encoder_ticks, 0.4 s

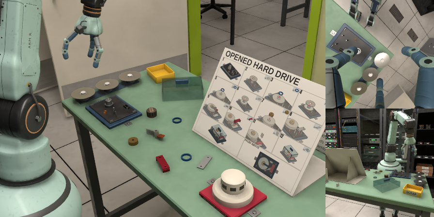R joints -10 6 103 11 76 -75, 351 118 211, -27 18 -95, 18 98 13, 105, tips 0 -61 147, 52 30 147, -52 30 147. Torso joints 227. Base. Camera -558 -813 748, 71 48 -51, 53 -85 -6
1931,2118,3215,2178,2912,1198,105,0,-61,147,52,30,147,-52,30,147,227,0,0,2048

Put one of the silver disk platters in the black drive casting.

1793,2137,3225,2050,2784,1077,105,0,-61,147,53,31,147,-52,31,147,227,0,0,2048
